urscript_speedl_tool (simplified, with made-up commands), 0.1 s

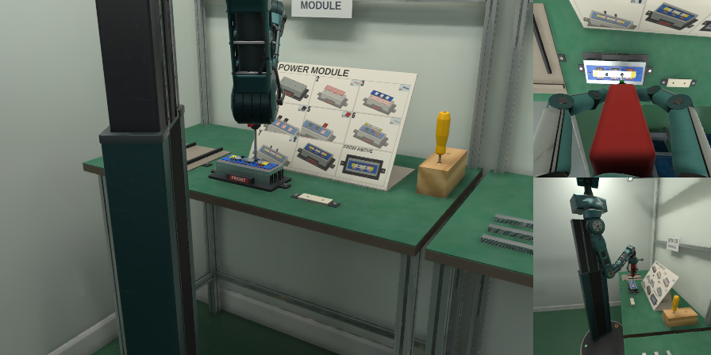R -34 307 1352, -1 100 -1, 48 0 -88, 39, tips 0 -30 151, 26 15 151, -21 12 149. Base. Camera 1303, 0 34 94, 100 1 0

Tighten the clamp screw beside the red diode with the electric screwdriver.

speedl(in_tool([0.000, 0.000, 0.000, 0.00, 0.00, 0.00]), a=5)
rq_move(213)
set_thumb([0.000, 0.000, 0.000])
set_index([0.000, 0.000, 0.000])
set_middle([0.000, 0.000, 0.000])
set_base([0.000, 0.000, 0.00])
